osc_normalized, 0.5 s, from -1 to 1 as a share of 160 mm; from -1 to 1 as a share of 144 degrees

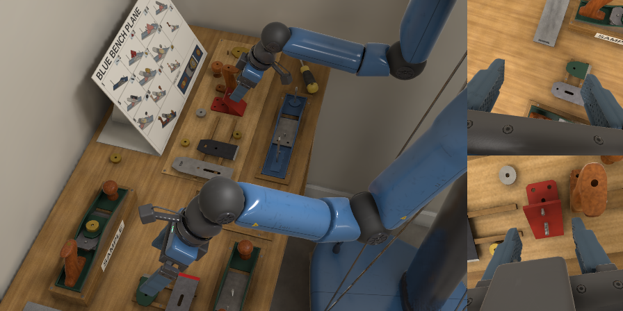R 505 -285 95, 40 -8 -91, -22 -98 -1, 64. L 629 362 290, 55 15 -82, -5 -98 -20, 94. Base. Camera 456 839 1269, 4 -60 -80, -100 -6 0

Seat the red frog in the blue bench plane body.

[0.124, -0.018, -0.283, -0.001, 0.003, 0.000, -0.36, 0.000, 0.000, 0.000, 0.000, 0.000, 0.000, -1.00, 0.000, 0.000, 0.000]
